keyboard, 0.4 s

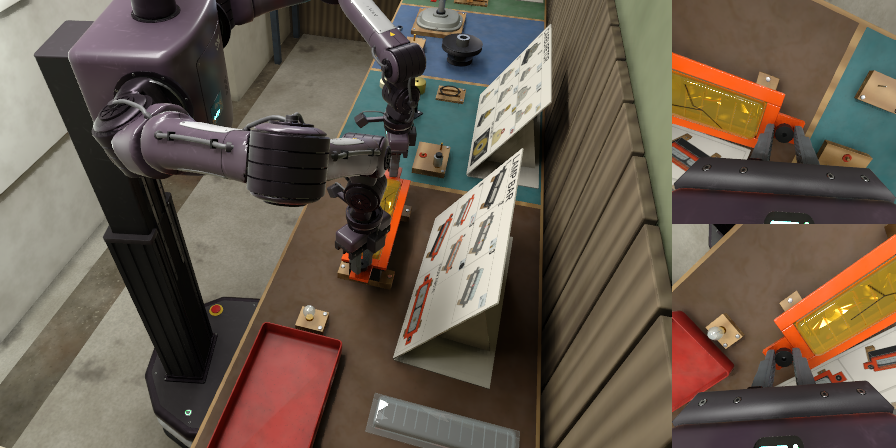R 54 840 701, 0 100 0, 71 0 70, 24. L 143 841 1012, 0 100 0, 1 0 100, 28. Base. Camera 950, 0 72 70, 100 0 0

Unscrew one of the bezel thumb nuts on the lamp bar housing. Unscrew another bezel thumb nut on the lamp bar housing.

R> s1 e10 z15 L> d1 s1 e10 z11
